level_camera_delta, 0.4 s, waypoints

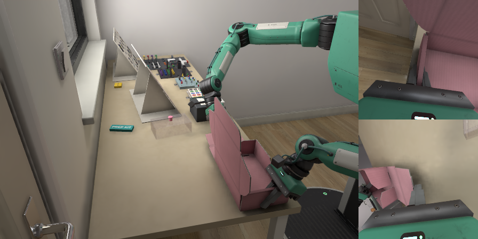R 143 599 953, 11 79 -60, -18 62 77, 0. L 229 603 592, -54 84 -5, -21 -8 97, 9. Base. Camera 625, -1 48 88, 100 3 0

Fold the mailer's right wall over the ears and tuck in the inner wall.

R504475484488499497515 L499503503490501500491 B500500500
